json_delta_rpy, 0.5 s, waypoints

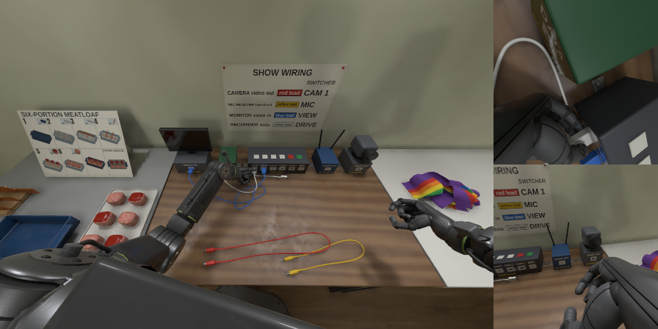R 409 -311 206, 14 64 -76, 97 -25 -4, 10, tips 15 23 91, 15 56 92, 5 36 62, -8 34 55, -18 33 50. L 595 107 41, 61 -77 -17, -5 -25 97, 10, tips 10 -28 104, 19 -51 105, 6 -49 106, -8 -34 48, -16 -29 50. Base. Camera 129 19 637, 63 16 -76, 25 -97 0

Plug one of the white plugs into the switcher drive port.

{"right": {"position": {"x": 0.2, "y": -0.7, "z": -0.3}, "index": {"index_x": 0.0, "index_y": -0.1, "index_z": 0.0}, "middle": {"middle_x": 0.0, "middle_y": 0.0, "middle_z": 0.1}, "ring": {"ring_x": 0.0, "ring_y": -0.1, "ring_z": -0.1}, "little": {"little_x": 0.2, "little_y": 0.0, "little_z": 0.1}}, "left": {"position": {"x": -5.8, "y": -1.5, "z": -0.7}, "rotation": {"roll": -0.2, "pitch": -0.1, "yaw": 0.0}, "grip": 0.26, "thumb": {"thumb_x": 1.9, "thumb_y": 4.8, "thumb_z": 1.0}, "index": {"index_x": 1.1, "index_y": -5.1, "index_z": 0.1}, "middle": {"middle_x": -0.9, "middle_y": -6.5, "middle_z": -0.8}, "ring": {"ring_x": 0.0, "ring_y": 1.0, "ring_z": 5.3}, "little": {"little_x": -1.2, "little_y": -2.0, "little_z": -0.9}}, "base": {"forward": 0.5, "left": -0.4, "turn_left": -0.1}}
